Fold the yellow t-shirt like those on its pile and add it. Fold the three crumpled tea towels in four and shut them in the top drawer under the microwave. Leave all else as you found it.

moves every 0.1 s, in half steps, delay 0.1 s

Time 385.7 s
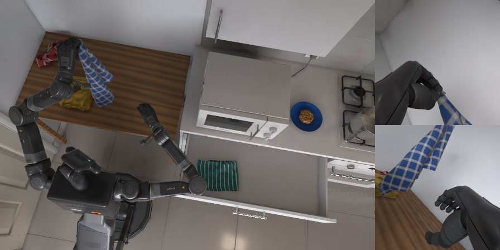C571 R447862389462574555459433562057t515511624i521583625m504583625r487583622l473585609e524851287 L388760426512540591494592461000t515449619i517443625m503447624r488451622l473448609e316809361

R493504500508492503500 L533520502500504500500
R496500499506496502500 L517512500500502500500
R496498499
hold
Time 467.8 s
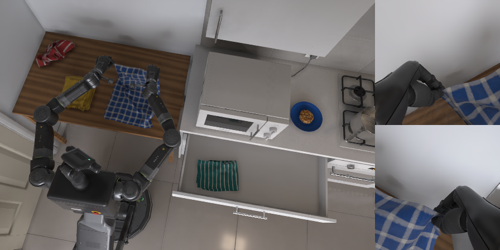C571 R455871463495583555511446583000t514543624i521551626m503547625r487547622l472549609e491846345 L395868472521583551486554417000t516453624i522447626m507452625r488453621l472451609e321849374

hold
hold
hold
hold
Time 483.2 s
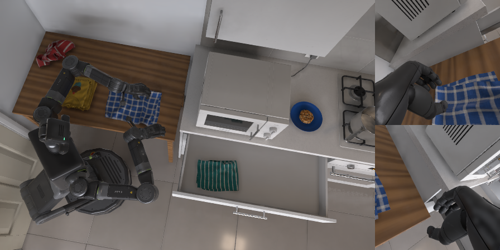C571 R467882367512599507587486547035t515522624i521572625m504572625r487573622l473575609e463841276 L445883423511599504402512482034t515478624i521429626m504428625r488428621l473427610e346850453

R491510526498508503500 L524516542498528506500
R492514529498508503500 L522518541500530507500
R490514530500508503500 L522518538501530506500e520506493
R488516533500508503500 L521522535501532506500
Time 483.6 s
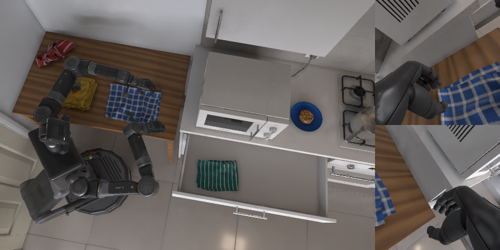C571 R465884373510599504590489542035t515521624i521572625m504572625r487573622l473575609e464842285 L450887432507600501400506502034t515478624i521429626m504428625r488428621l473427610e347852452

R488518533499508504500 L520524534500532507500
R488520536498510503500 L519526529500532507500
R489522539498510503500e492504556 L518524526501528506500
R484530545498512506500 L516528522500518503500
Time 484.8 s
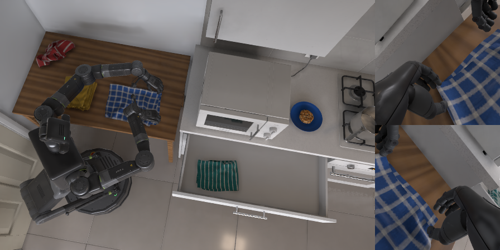C571 R457907398498600499598502518035t515521624i521572625m504572625r487573622l473575609e456853317 L459907446500600499405500532034t515478624i521429626m504428625r488428621l473427610e360862446

R500520497 L500522497
R500516497 L498518499
R500512497 L500514497
R500506497
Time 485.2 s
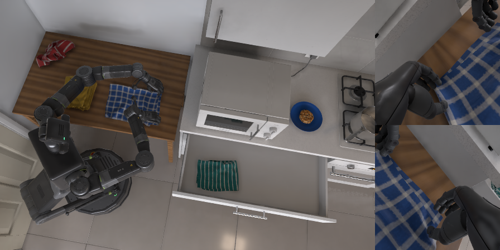C571 R457912398498600499598502518035t515521624i521572625m504572625r487573622l473575609e456856317 L459912446500600500405500532034t515478624i521429626m504428625r488428621l473427610e360864445

L500500497
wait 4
L500496497
R501496498
hold
hold
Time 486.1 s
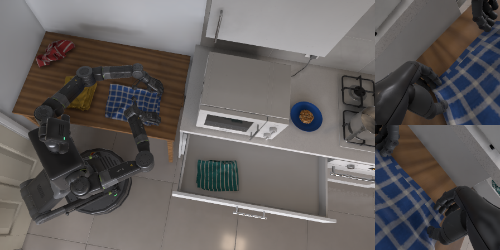C571 R457913398498600499598502518035t515521624i521572625m504572625r487573622l473575609e456856317 L459913446500600500405500532034t515478624i521429626m504428625r488428621l473427610e360865445

R500498497
hold
R500502497 L498500496e503494500
R500504497 L498504496
R500506497 L500506497
R498506499 L500508497
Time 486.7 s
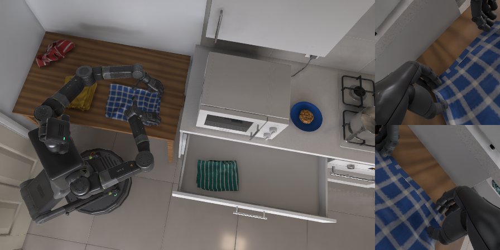C571 R457914397498600499598502518035t515521624i521572625m504572625r487573622l473575609e456857317 L459913446500600500405501532034t515478624i521429626m504429625r488428621l473427610e360864445

R498504499
Li500499500
hold
Lm499499501
Rt500503500i500498500m500498500r500497500l500497500 Lt500497500i500503500m500501501r500502500l500502500
R497502498t500505500i500496500m500495500r500495500l500495500 L496502499t500495500i500505500m500504501r500504500l500504500
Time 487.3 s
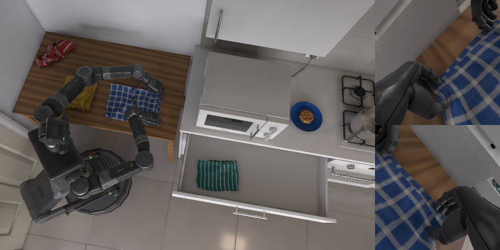C571 R457914398498600500598502518035t515521624i521572625m504572625r487573622l473575609e456857317 L459914446501600500405501532034t515478624i521429625m504429625r488428621l473427610e360865445

R495502496i500496500r500495500l500495500 Lm500505500
R494502495t500505500i500496500m500495500r500495500l500495500 L493502500t500496500i500506500m500505500r500504500l500504500
R494502495t500505500i500496500m500495500r500495500l500495500 L492502501t500496500i500505500m500505500r500504500l499505500
R495502496i500495500m500495500r500495500l500495500 L492502501t500496500i500506500m500505500r500504500l499505500
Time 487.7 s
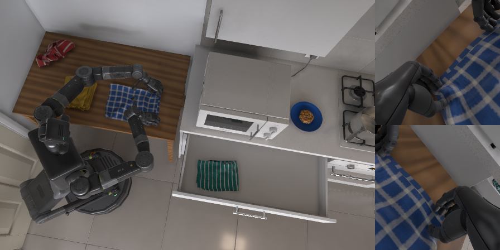C571 R456914397498600500598502518027t515525624i521568625m504567625r487566622l473569609e456857317 L459914446501600500405501532024t515473624i521435626m504434625r488433621l473431610e360865445

R494502498t500505500i500495500m500495500r500495500l500495500 L492502501t500496500i500506500m500505500r500504500l500506500
R492502497t500505500i500495500m500495500r500495500l500495500 L493502500t500496500i500507500m500505500r500504500l500506500
R492502497t500505500i500495500m500495500r500495500l500495500 L493502500t500495500i500507499m500505500r500504500l500506500
R494502495t500506500i500494500m500495500r500494500l500495500 L493502500t500495500i500508499m500505500r500504500l500506500
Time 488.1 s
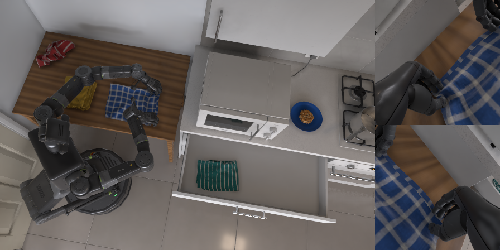C571 R455914397498600500598502518017t515530625i521563626m504560625r487560622l473562609e456857317 L458914446501600500405501532014t515469625i521441626m504440625r488438621l472439610e359865446

R494502495t500506500i500494500m500495500r500494500l500495500 L492502501t500495500i500507500m500505500r500504500l500506500
R494502495t500506499i500493499m500495500r500494500l500495500 L492502501t500494500i500506500m500505500r500504500l500506499
R494504495t500507499i500491499m500495500r501494500l500495500 L492502501t500494500i500508499m500505500r500504500l500506499
R491504496t500507500i500491499m500494500r501494500l500495500 L492502501t500493500m500505500r500504500l500506500
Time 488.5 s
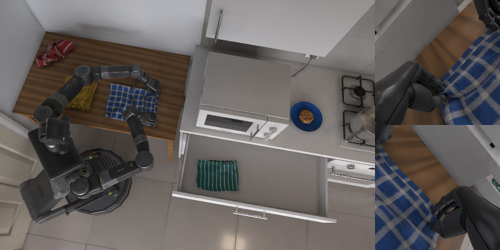C571 R454914397498600500598502518008t515534625i521559626m504555626r487553622l473556609e456857317 L457914446501600500405501532004t515465625i521447627m504445626r488443621l472446609e358865446

Rt500506500i500492499m500494500r500495500l500495500 L492502501t500491499i500505498m500506499r500504500
R491504496t499507500i500497499m500492499l500495500 L492504501t501489497m500503499r500506500
R491504496t500510497i500494498m501494497 L493504502t502474489i498513495m501507496r500507500
Rt501524490i499488495m501490494 L494504501t504462481i497520491m501510494
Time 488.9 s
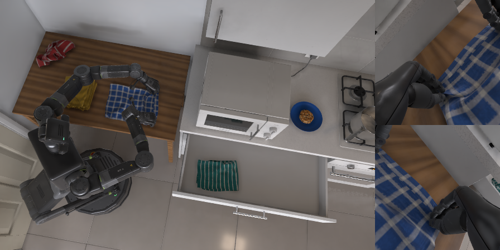C571 R453914397499600500598501518000t517538626i521552626m503553628r487547622l472550609e456857317 L456914447501600500405501532000t515462626i522449626m504447626r488449621l472451610e357865447

Rt503535482i498480492m502487493 Lt506460478i497523489m501512494
Rt503538479i497479490m501486492
L497502500m501511494
Lt506462479
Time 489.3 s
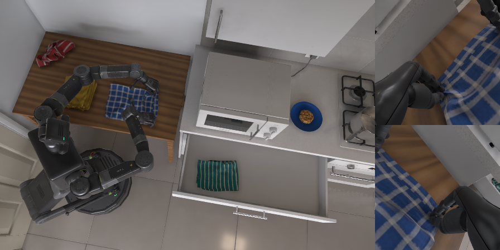C571 R453914397499600500598501518000t519542625i522550626m509553627r487547622l473549609e456857318 L455914447501600500405501532000t514459625i522448626m504448625r488453621l472451610e356865447

hold
R497504498
R497496498 L497494500
R496488499 L496484499
R493476500500500500500 L494472498
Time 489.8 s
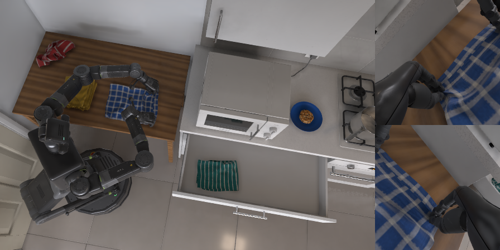C571 R453913397498600500598502518000t519542625i522550626m509552627r487547622l473549609e456857318 L455914447500600500405500532000t514459625i522447626m505448625r488453621l472451610e356865447

R493468500e500480503 L494464498
R494462498e500476503 L494460498
R496462499 L494462498
R496464499 L495462496
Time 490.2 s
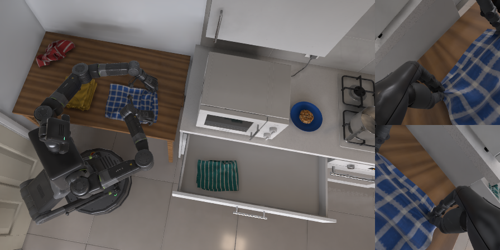C571 R452907397498600500598502518000t518542624i522550626m509552627r487547622l473549609e456854318 L454907447500600500405500532000t514459624i522447626m505448625r488453621l472451610e355862448

R496466499 L495466496
R496470499 L495470496
R496476499 L497474498
R498484499 L497484498
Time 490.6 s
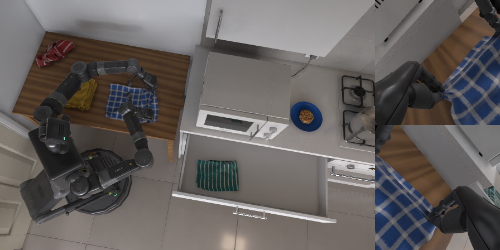C571 R451901398498600500598502518000t518542624i522550626m509552627r487547622l473549609e455851319 L453901447500600500405500532000t514459624i522447626m505448625r488453621l472451610e354859449

hold
R500498497
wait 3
R497510498501500498500 L500506497
R496522499501500496500 L501518498
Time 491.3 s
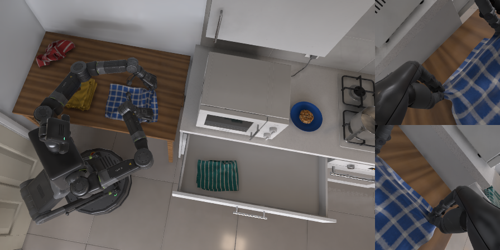C571 R451900398498600500598502518000t518542624i522550626m509552627r487547622l473549609e455850319 L453900447500600500405500532000t514459624i522447626m505448625r488453621l472451610e354859449

R493532500502500494500 L501528498
R494534501502500494500 L501528498e507508498
R493538500500500493500 L501530498
R493536500500500493500e495514511 L501530498
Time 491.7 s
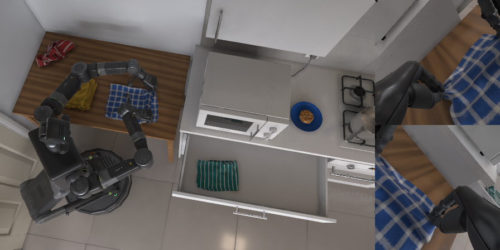C571 R450906398502600501598498518000t518542624i522550626m509552627r487547622l473549609e455853320 L453905447500600500405500532000t514459624i522447626m505448625r488453621l472451610e354861449

R493534500502500494500e494512508 L501530498
R493526500502500494500 L500522500
R496514499 L500508497
L498504496
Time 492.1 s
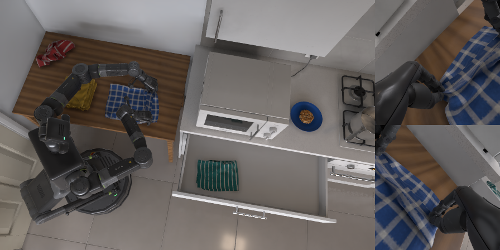C571 R449913399507600501598493518000t518542624i522550626m509552627r487547622l473549609e453856322 L454911447500600500405500532000t514459624i522447626m505448625r488453621l472451610e354863448

hold
hold
hold
R501502496t502535481i497481491m496486493r500501500l500501500
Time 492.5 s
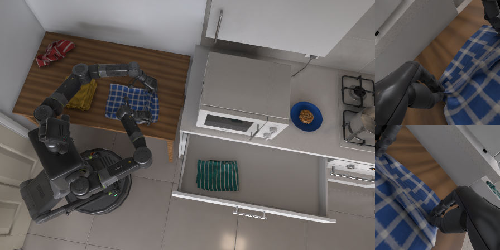C571 R449913399507600501598492518000t518542624i522550626m509552627r487547622l473549609e453856322 L454912447500600500405500532000t514459624i522447626m505448625r488453621l472451610e354863448

R502502497t500520490i498494497m496495496r499509501l498507501
R507502498t497493499i500512500m496512499r498524502l497519502
R507502498t497479500i500523500m497522499r498530501l499525501
R507500498t498471502i500522500m498526500r501521499l501522499
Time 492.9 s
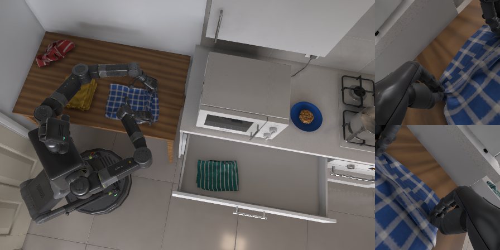C571 R450914399507600501598493518000t517542623i521556626m505558625r486563624l470561611e453856322 L454912447500600500405500532000t514459624i522447626m505448625r488453621l472451610e354864448

R506498499t499477501i499517500m499515500r502510498
R506498499t499485500l502507499
R506498499t498490499
R504498498t498492500
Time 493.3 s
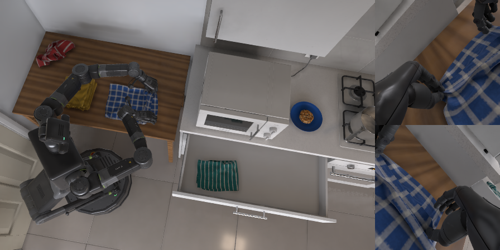C571 R451914399507600501598493518046t516517624i521577626m504578625r487578622l472579610e454856322 L454912447500600500405500532000t514459624i522447626m505448625r488453621l472451610e354863448

R504498498
R507498498
R507500498t499499500
R506500499t499501500
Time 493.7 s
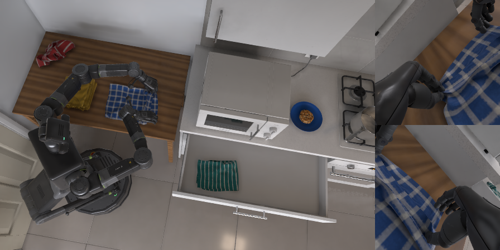C571 R452914399507600501598493518052t515511624i521578626m504578625r487578622l473580610e454856321 L454912447500600500405500532000t514459624i522447626m505448625r488453621l472451610e354863448

R506500499t499502500
R506500499t499503500
R507500498t499504500
R507498498t499504500
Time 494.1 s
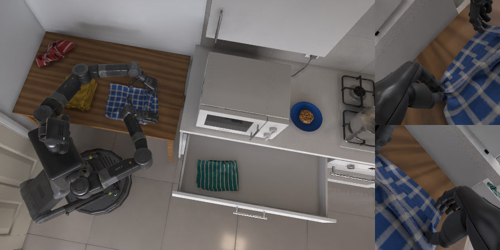C571 R453914400507600501598493518051t515512624i521578626m504578625r487578622l473580610e454856321 L454912447500600500405500532000t514459624i522447626m505448625r488453621l472451610e354863448

R507498498t499504500
Rt500504500
hold
Rt501503500
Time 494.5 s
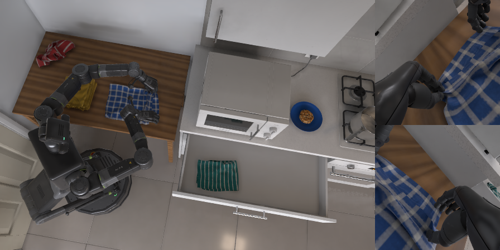C571 R454914400507600501598493518047t514516624i521578626m504578625r487578622l473580610e454856321 L454912447500600500405500532000t514459624i522447626m505448625r488453621l472451610e354863448

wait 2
R501500498500500503500
R503502500500500507500
R506502499499500512500
R506502499499500512500
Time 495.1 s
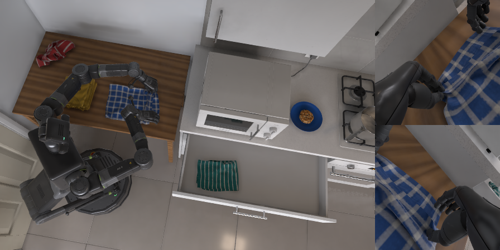C571 R455914400504600501598496518046t515517624i521578626m504578625r487578622l473580610e454857320 L454912447500600500405500532000t514459624i522447626m505448625r488453621l472451610e354863448

R504502498497500510500
R502502497499500509500t501500500
hold
R500502497500500503500t500499500
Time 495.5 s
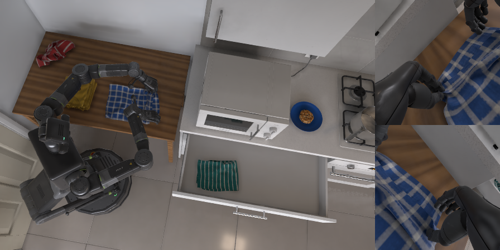C571 R455914400496600500598504518045t515517624i521578626m504577625r487578622l473580610e455857319 L454912447500600500405500532000t514459624i522447626m505448625r488453621l472451610e354863448

R500502497i501500499
hold
Rt500503500i501497500m500497500r500497500l500499500
R497502498t500505500i500496500m500495500r500495500l500497500
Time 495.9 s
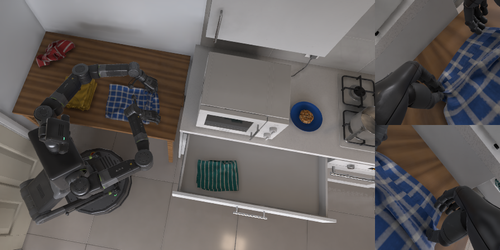C571 R455914400496600500598504518045t515516624i521577625m504577625r487578622l473580610e455857319 L454912447500600500405500532000t514459624i522447626m505448625r488453621l472451610e354864448

R495502496r500495500
R492502497t500504500i500496500m500495500r500494500l499497500
R494500495t500504500i500496500m500496500r500494500l499497500
R492500497t500504500m500496500r500494500l500497500
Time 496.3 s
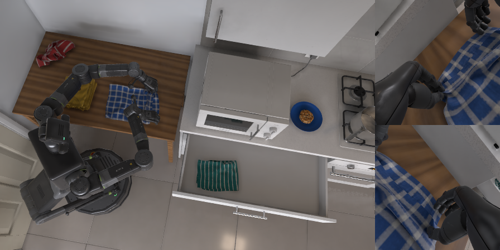C571 R455914400496600500598504518035t515521624i521573625m504572625r487571622l472577610e455857319 L454912447500600500405500532000t514459624i522447626m505448625r488453621l472451610e354863448

R494502495t500504500i500496500m500496500r500494500l500496500
R492500497t500504500i500496500m500496500r500494500l500496500
R494500495t500504500m500496500r500494500l500496500
R492502497t500504500i500496500m500496500r500494500l500496500
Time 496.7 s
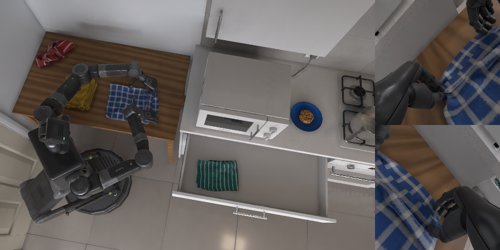C571 R454914400496600500598504518027t515526624i521569625m504567625r487564622l472572610e455857319 L454912447500600500405500532000t514459624i522447626m505448625r488453621l472451610e354863448

R494502495t500505500i500496500m500496500r500494500l500495500
R494500495i500496500m500496500r500494500l500495500
R494502495t500505500i500496500m500495500r500494500l500494500
R495502496t499505500i500496500m500495500r500494500l500494500
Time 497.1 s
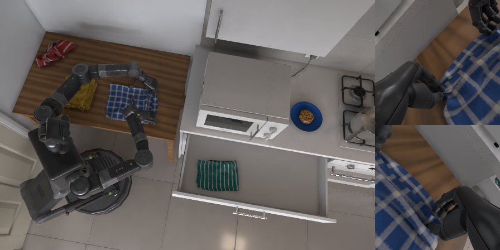C571 R453914400496600500598504518018t516530625i521565625m504562625r487556622l472566610e455858319 L454912447500600500405500532000t514459624i522447626m505448625r488453621l472451610e354863448

R494502495t499505500i500495500m500495500r500494499l500494500
R494502495t499505500i500495500m500495500r500494499l500494500
R495502496t499506500i500495500m500495500l500494500
R495502496t499506500i500495500m500495500l500494500
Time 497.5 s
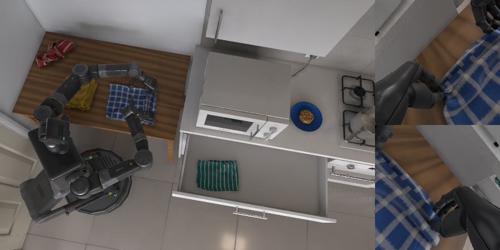C571 R452914399496600500598504518008t516535625i521561626m504556625r487549621l472559610e454858320 L454912447500600500405500532000t514459624i522447626m505448625r488453621l472451610e354863448

R492502497t499507500i500494500m500495500l500494499
R492502497t499509499i500493500m500495500l501494499
R492504497i500495499m500494499l501495500
Rt500512496i499492497m500496498
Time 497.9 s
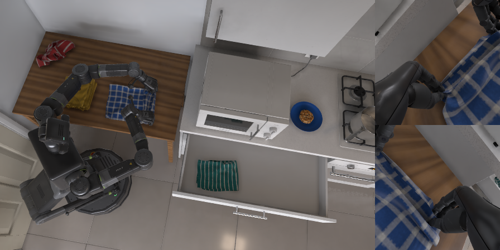C571 R451914399496600500598504518002t515538626i522558627m504553627r487547621l472551609e454858320 L454912447500600500405500532000t514459624i522447626m505448625r488453621l472451610e354863448

Rt502527489i498485494m501492495
Rt504540480i498478490m501488493
Rt505543477i498476489m501487493
hold
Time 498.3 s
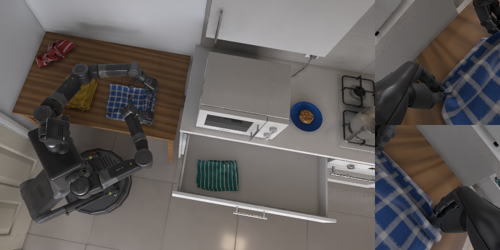C571 R450914399496600500598504518000t514540625i521556626m504553626r487547621l473549610e454858320 L454912447500600500405500532000t514459624i522447626m505448625r488453621l472451610e354863448

R499498494 L501494498
R496482495e500484503 L500482497
R494462495500500497500 L497466498
R492444497t505541478 L495454496
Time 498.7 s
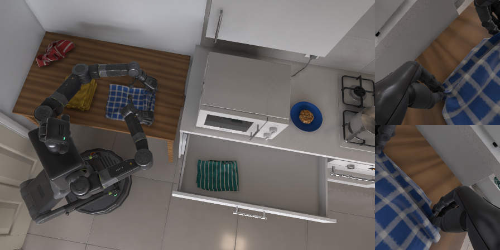C571 R450912399496600499598504518000t515541625i523556626m504554627r487547621l473549610e454857320 L454910447500600500405500532000t514459624i522447626m505448625r488453621l472451610e355863448

R491440496501500496500 L495450496
R492446497 L498454496
R494456498 L498464496
R497476498 L500480497
